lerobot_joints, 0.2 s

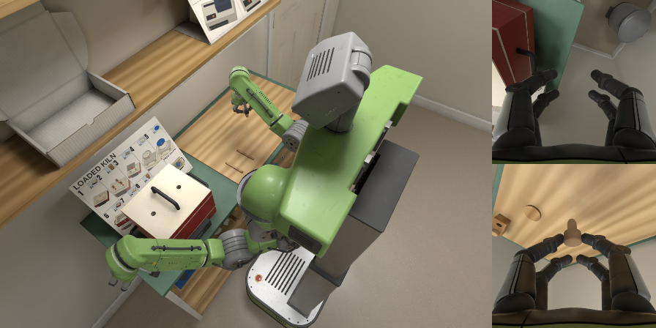R joints 3 -19 89 51 32 -137 -10, 526 -303 187, 20 -33 -92, 66 74 -13, 23, tips 18 -21 147, 18 18 146, -18 11 144, -18 -10 144. L joints 51 -26 88 68 70 -144 -60, 390 497 210, 36 11 -93, -30 95 0, 49, tips 19 33 147, 18 -33 146, -18 -32 146, -18 33 147. Torso joints 768. Base. Camera -68 457 1116, 35 -45 -82, -81 -58 -3
{"right_j1.pos": 3.3, "right_j2.pos": -18.9, "right_j3.pos": 88.9, "right_j4.pos": 51.4, "right_j5.pos": 32.0, "right_j6.pos": -136.7, "right_j7.pos": -9.8, "right_grip.pos": 18, "right_thumb_x.pos": 18.4, "right_thumb_y.pos": -21.0, "right_thumb_z.pos": 146.7, "right_index_x.pos": 18.4, "right_index_y.pos": 17.7, "right_index_z.pos": 146.4, "right_middle_x.pos": -18.4, "right_middle_y.pos": 10.8, "right_middle_z.pos": 143.6, "right_ring_x.pos": -18.4, "right_ring_y.pos": -10.5, "right_ring_z.pos": 143.7, "left_j1.pos": 51.1, "left_j2.pos": -26.3, "left_j3.pos": 87.9, "left_j4.pos": 68.4, "left_j5.pos": 69.6, "left_j6.pos": -143.8, "left_j7.pos": -59.9, "left_grip.pos": 39, "left_thumb_x.pos": 18.9, "left_thumb_y.pos": 32.9, "left_thumb_z.pos": 146.6, "left_index_x.pos": 18.4, "left_index_y.pos": -32.6, "left_index_z.pos": 146.5, "left_middle_x.pos": -18.4, "left_middle_y.pos": -32.4, "left_middle_z.pos": 146.3, "left_ring_x.pos": -18.4, "left_ring_y.pos": 33.0, "left_ring_z.pos": 146.6, "t1.pos": 767.7, "forward.pos": 0.0, "left.pos": 0.0, "turn_left.pos": 0.0}

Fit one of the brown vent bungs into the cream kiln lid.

{"right_j1.pos": -1.4, "right_j2.pos": -16.2, "right_j3.pos": 90.1, "right_j4.pos": 48.5, "right_j5.pos": 35.7, "right_j6.pos": -138.6, "right_j7.pos": -13.1, "right_grip.pos": 6, "right_thumb_x.pos": 18.4, "right_thumb_y.pos": -13.8, "right_thumb_z.pos": 144.8, "right_index_x.pos": 17.4, "right_index_y.pos": 9.8, "right_index_z.pos": 143.4, "right_middle_x.pos": -18.4, "right_middle_y.pos": 12.3, "right_middle_z.pos": 143.7, "right_ring_x.pos": -18.4, "right_ring_y.pos": -12.0, "right_ring_z.pos": 143.8, "left_j1.pos": 51.1, "left_j2.pos": -26.3, "left_j3.pos": 87.9, "left_j4.pos": 68.4, "left_j5.pos": 69.7, "left_j6.pos": -143.8, "left_j7.pos": -60.0, "left_grip.pos": 39, "left_thumb_x.pos": 18.9, "left_thumb_y.pos": 32.7, "left_thumb_z.pos": 146.6, "left_index_x.pos": 18.4, "left_index_y.pos": -32.5, "left_index_z.pos": 146.4, "left_middle_x.pos": -18.4, "left_middle_y.pos": -32.5, "left_middle_z.pos": 146.3, "left_ring_x.pos": -18.4, "left_ring_y.pos": 33.4, "left_ring_z.pos": 146.5, "t1.pos": 767.7, "forward.pos": 0.0, "left.pos": 0.1, "turn_left.pos": 0.0}
